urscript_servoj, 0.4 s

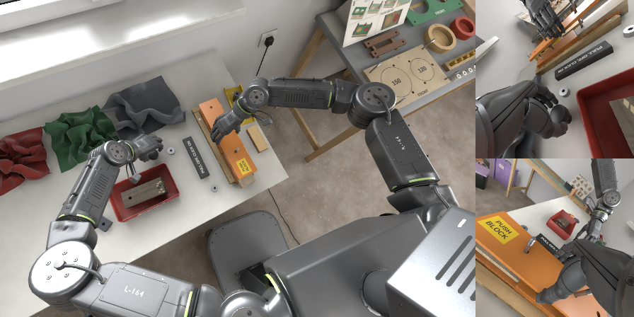R joints 81 17 -103 75 120 -50 -55, 492 46 84, -8 -1 -100, -17 99 0, 64, tips 13 -1 105, 17 76 106, 3 76 105, -10 76 103, -23 74 92. L joints 79 59 -109 81 127 -38 -66, 527 294 38, 0 0 -100, -46 89 0, 38, tips 13 -17 104, 18 -67 105, 3 -68 105, -10 -68 102, -22 -68 93. Torso joints 791. Base. Camera 244 231 866, 20 -23 -95, -36 -92 15
servoj([1.4182, 0.2937, -1.7995, 1.3137, 2.0905, -0.8770, -0.9625]) # right
rq_move(52) # right
set_thumb([0.013, -0.001, 0.105]) # right
set_index([0.017, 0.076, 0.106]) # right
set_middle([0.003, 0.076, 0.105]) # right
set_ring([-0.010, 0.076, 0.103]) # right
set_little([-0.023, 0.074, 0.092]) # right
servoj([1.3792, 1.0342, -1.9003, 1.4187, 2.2197, -0.6562, -1.1496]) # left
rq_move(136) # left
set_thumb([0.013, -0.017, 0.104]) # left
set_index([0.018, -0.067, 0.105]) # left
set_middle([0.003, -0.068, 0.105]) # left
set_ring([-0.010, -0.068, 0.102]) # left
set_little([-0.022, -0.068, 0.093]) # left
set_torso([0.791])
set_base([0.000, 0.000, 0.0000])

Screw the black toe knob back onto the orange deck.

servoj([1.3574, 0.2711, -1.8162, 1.2559, 2.0841, -0.8453, -1.0175]) # right
rq_move(99) # right
set_thumb([0.013, 0.035, 0.102]) # right
set_index([0.017, 0.058, 0.105]) # right
set_middle([0.003, 0.066, 0.104]) # right
set_ring([-0.010, 0.071, 0.103]) # right
servoj([1.3731, 1.0307, -1.8992, 1.4145, 2.2209, -0.6510, -1.1545]) # left
rq_move(125) # left
set_thumb([0.013, -0.013, 0.104]) # left
set_index([0.018, -0.066, 0.106]) # left
set_middle([0.003, -0.066, 0.105]) # left
set_ring([-0.010, -0.067, 0.102]) # left
set_little([-0.023, -0.068, 0.092]) # left
